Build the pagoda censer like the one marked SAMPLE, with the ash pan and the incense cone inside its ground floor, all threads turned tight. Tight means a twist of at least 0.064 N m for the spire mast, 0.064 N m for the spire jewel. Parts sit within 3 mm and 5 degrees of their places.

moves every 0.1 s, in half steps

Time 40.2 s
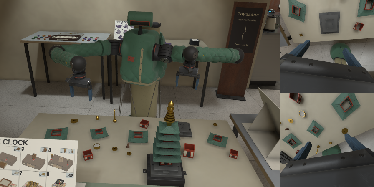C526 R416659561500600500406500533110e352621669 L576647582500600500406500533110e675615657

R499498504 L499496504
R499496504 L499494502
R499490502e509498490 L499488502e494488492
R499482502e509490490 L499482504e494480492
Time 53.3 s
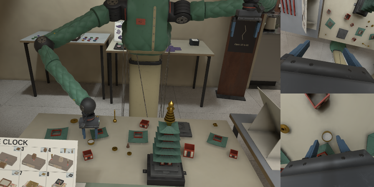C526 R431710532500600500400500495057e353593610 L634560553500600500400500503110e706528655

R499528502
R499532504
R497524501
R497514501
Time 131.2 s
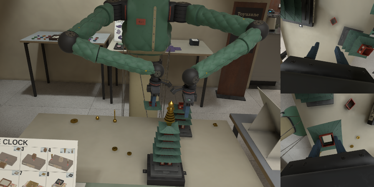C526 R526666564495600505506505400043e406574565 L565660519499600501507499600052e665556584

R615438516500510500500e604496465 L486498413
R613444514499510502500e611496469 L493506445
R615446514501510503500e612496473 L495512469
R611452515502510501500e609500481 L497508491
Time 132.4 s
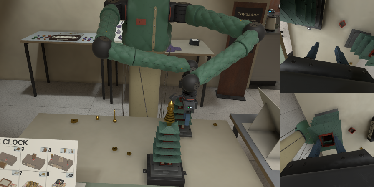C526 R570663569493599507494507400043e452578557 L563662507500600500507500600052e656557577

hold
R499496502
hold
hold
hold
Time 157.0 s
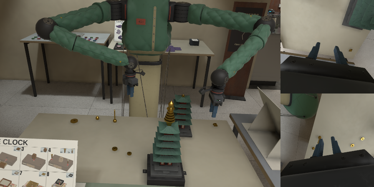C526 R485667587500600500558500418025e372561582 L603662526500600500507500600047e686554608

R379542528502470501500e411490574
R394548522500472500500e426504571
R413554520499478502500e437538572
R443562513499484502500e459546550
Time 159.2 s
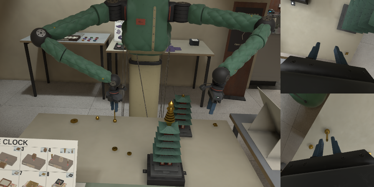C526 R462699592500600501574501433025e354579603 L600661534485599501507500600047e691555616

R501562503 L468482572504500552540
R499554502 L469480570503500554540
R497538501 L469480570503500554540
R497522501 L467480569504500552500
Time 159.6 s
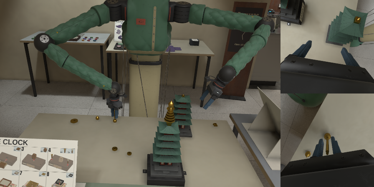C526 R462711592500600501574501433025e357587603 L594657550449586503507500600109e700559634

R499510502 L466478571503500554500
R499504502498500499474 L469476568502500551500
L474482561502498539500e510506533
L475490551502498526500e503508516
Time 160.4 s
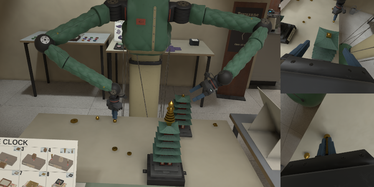C526 R462713592500600500574500433007e358588603 L581656569419559505506500600110e703563645

R499474502500498500500 L463522505
R501450503 L467520506
R511430499500492500500e499460485 L469518505
R525418495500484500500e509454471 L473514504500500500500
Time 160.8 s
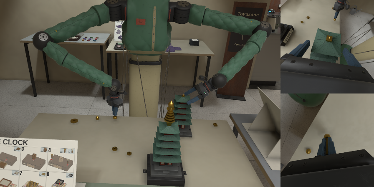C526 R463704592500600500576500435007e356582602 L574661569419559505506500600110e701567640

R551418491500472500500e535460450 L484508503
R574422486500464500500e556462432
R592422482502456501500e575460417
R597426481502454501500e586460417
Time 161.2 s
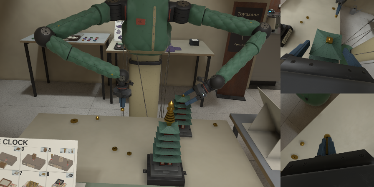C526 R478686589500600500591500457007e366573589 L572662569419558505506500600110e700568638

R603428481500454500500e594458417
R601432480500454500500e599458423
R604434479501454498500e605458429
R604436479501456498500e603456437
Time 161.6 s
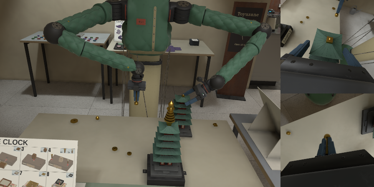C526 R501672584500600501600500492007e388564572 L572662569419558505506500600110e700568638

R605434480498454499500
R605436480500454500500
R605438480500454500500
R605438480501454498500
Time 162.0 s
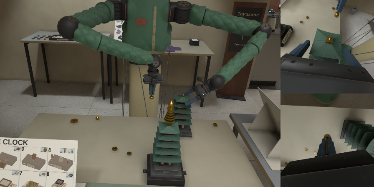C526 R525658579499600500596501527007e411554561 L572662569419558505506500600110e700567638

R605438480501454498500 L497496503
R604438479499456497500e603464475
R605440480498456499500
R608442478500456500500
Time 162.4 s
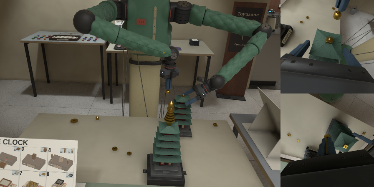C526 R546647574500600500583500555007e433545555 L572662569419558505506500600110e700568638

R597454481501464498500
R586464482499474497500e580494494
R556492489498486499500e562506497 Le495504490
R528516497e539522498
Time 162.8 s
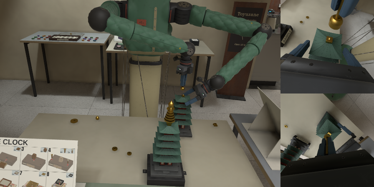C526 R568639570499600500567500574007e450543554 L572662569419558505506500600110e700568638

R508528501e521530499
R499528502e515528499
R497514501
hold
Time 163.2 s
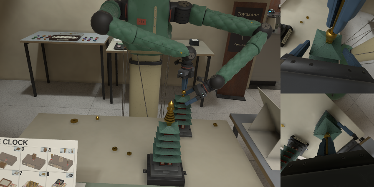C526 R570645569500600500567500574007e452546554 L572662569419559505506500600110e700567638

hold
hold
hold
hold
hold
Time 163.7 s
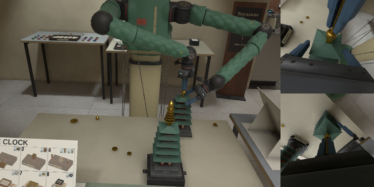C526 R570645569499600500567500574007e452546554 L572662569419558505506500600110e700567638

R497500503
R497504503
R497508503
R497508503
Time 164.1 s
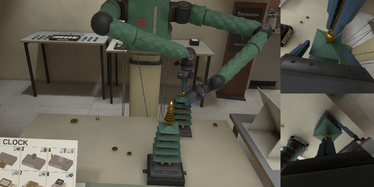C526 R569647569499600500567500574007e452547554 L572662569419558505506500600110e700567638

R497508503
R497508501
R497496503
hold
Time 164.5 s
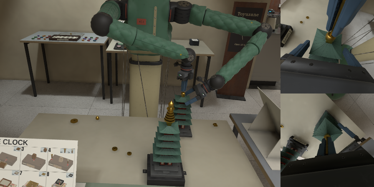C526 R569647570500600500567500574007e452548554 L572662569419558505506500600110e700567638

hold
hold
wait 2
R499496502500508500500
R499496502500546500500
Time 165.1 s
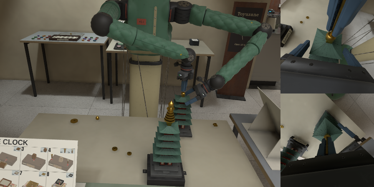C526 R569647570500600500569500573007e452548554 L572662569419558505506500600110e700567638

R499498502500586500500e500520500 L497496501500500500478
R497498503500602500500
R497498503500606500500e502520501
R499498504500608500500
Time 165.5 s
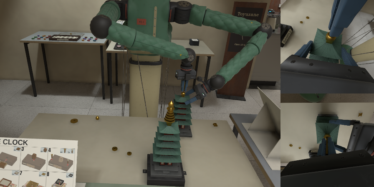C526 R569647570500600500600500508007e451551554 L572662569419558505506500600092e700567638

R499498502500606500500
R499498502500608500500e504526501
R499498502500604500500 L497498503500500500495
R499498502500604500500
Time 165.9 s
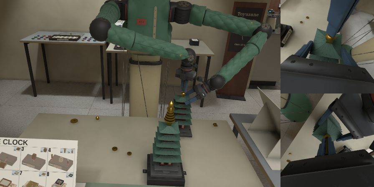C526 R570647569500600500575500434007e450555554 L572662569419558505506500600092e700567638

R499498502500608500500e499528502
R499498502500608500500
R499498502500606500500e501528503
R499498502500608500500
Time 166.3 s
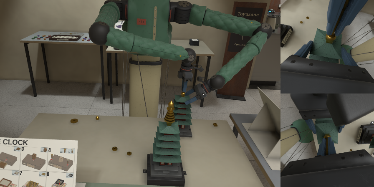C526 R570647569500600500501500400007e448560554 L572662569419558505506500600092e700567638

R499498502500606500500e501526503
R499498502501606498500 L499498502
R499498502501606498500
R497498501500606500500e501532504
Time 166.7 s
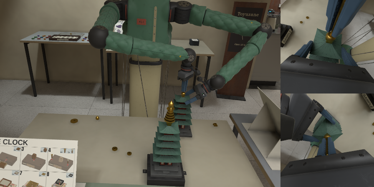C526 R570647569500600500428500430007e447565555 L572662569419558505506500600092e700567638

R497498501500608500500
R499498504500606500500
R497498503498608499500e500534506
R497498503498606499500
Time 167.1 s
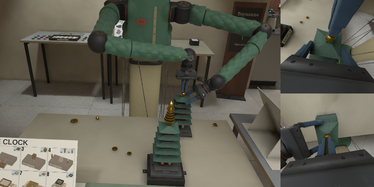C526 R570647569500600500400500494007e446571556 L572662569419558505506500600092e700567638

R497498503501600498510e502534507
R499498502501560498508
R499498502500522500500
hold
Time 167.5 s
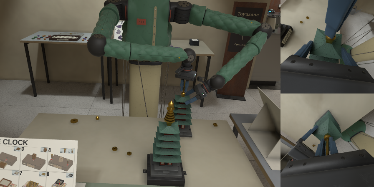C526 R570648569500600500414500551015e445576557 L572662569419558505506500600092e700567638

R499498504500492500500
R497496503500454500500
R497496503500412500500e508476494
R499496502501396498500
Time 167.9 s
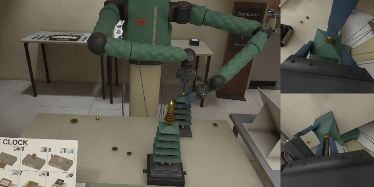C526 R569648569500600500402500518015e446573556 L572662569419558505506500600092e700567638

R499496502501394498500e510474495
R497498501500392500500
R497498503500392500500e514478496
R499496504500392500500
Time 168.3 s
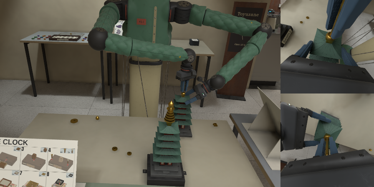C526 R570648569500600500415500448015e447566555 L572662569419558505506500600092e700567638

R499496502500392500500e514476496
R497498503500390500500
R497496501500392500500e509480497
R497498501500394500500
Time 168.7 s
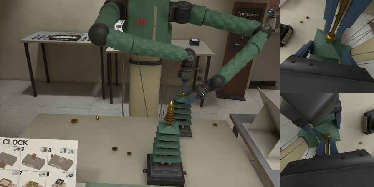C526 R570648569500600500492500400015e448560554 L572662569419558505506500600092e700567638

R499496502500394500500e511480497
R499496504500392500500
R499496504500390500500
R497498503500390500500e515486499
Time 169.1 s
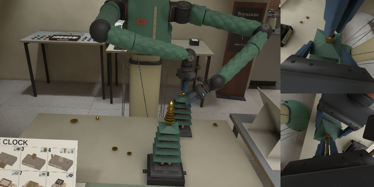C526 R570648569499600500567501426015e450556554 L572662569419558505506500600092e700567638

R497496501501390498500
R499496502501390498500e511488499
R497498501500390500500
R497498501498390499500
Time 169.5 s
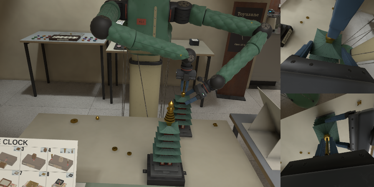C526 R570648569500600500600500500015e451551554 L572662569419558505506500600092e700567638

R499496504498390499500e511490499
R499496504500392500500
R497498501500400500500e513492500
R497498501500440500500
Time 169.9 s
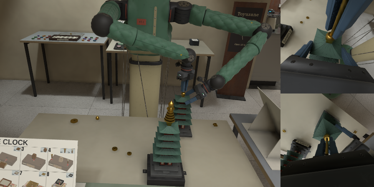C526 R570648569500600500569500573015e452548554 L572662569419558505506500600092e700567638

R497496501500478500500
hold
R499496502500500500485
hold
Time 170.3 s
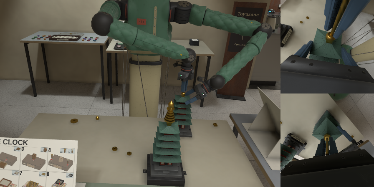C526 R570648569500600500561500579015e453547554 L572662569419558505506500600092e700567638

hold
R497498503
hold
hold
R497498503500548500500
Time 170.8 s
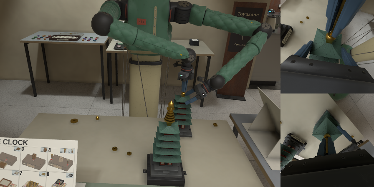C526 R570648569500600500561500579007e453547554 L572662569419558505506500600092e700567638

R497498503500594500500e500518500
R497498503500608500500
R499498504500608500500
R499498504500608500500e502524501
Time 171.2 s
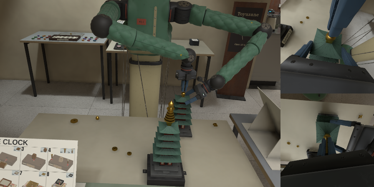C526 R570648569500600500599500515007e451551554 L572662569419558505506500600092e700567638

R499498504500610500500
R499498504500608500500
R499498504500608500500e497528501
R499498504500610500500
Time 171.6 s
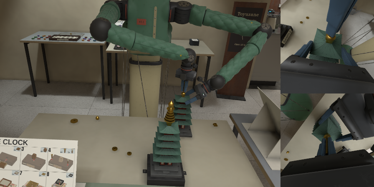C526 R570648569500600500578500437007e450555554 L572662569419558505506500600092e700567638

R499498504500610500500e499526502
R499498504500606500500
R499498502500610500500e501528503
R499498502501608498500
